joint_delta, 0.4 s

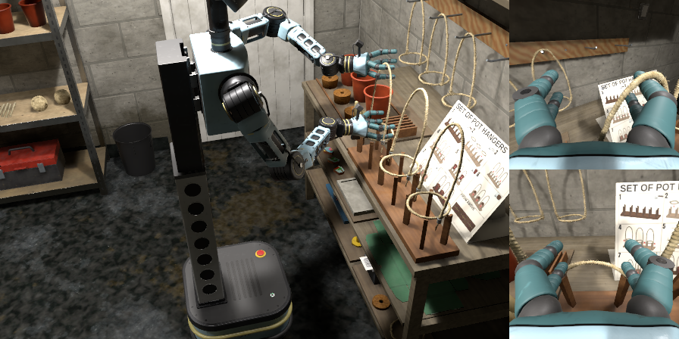R joints 22 4 -53 77 116 49 -2, 616 -4 910, 100 1 -9, 1 -100 -2, 84, tips 18 -50 131, 19 50 131, -19 51 131, -19 -50 131. L joints 89 40 -107 104 -30 -43 -153, 645 44 1121, 89 -44 7, -44 -90 -5, 102, tips 19 61 129, 19 -57 131, -19 -57 131, -19 57 131. Torso joints 722. Base. Camera -102 -1537 1931, 12 80 -59, 98 -19 -7

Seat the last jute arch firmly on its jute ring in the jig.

R498499486469440504558501t500500500i500500500m500501500r500497499 L500483511466527515513485t504491503i500500500m500500500r500499500 B500500500
